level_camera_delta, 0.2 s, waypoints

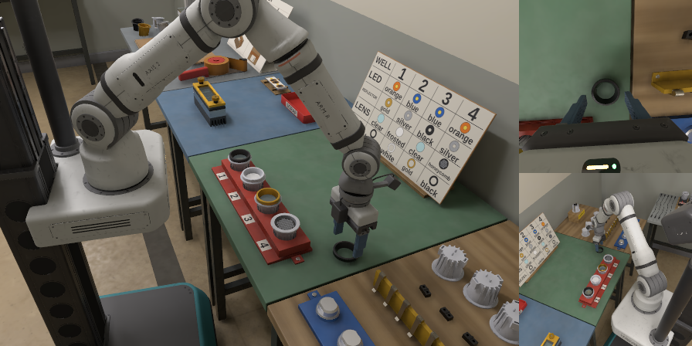R 204 683 700, 1 100 0, 40 0 -92, 70. Base. Camera 727, 0 58 82, 100 -1 0

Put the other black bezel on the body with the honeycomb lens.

R500522500500501500483 B500500500
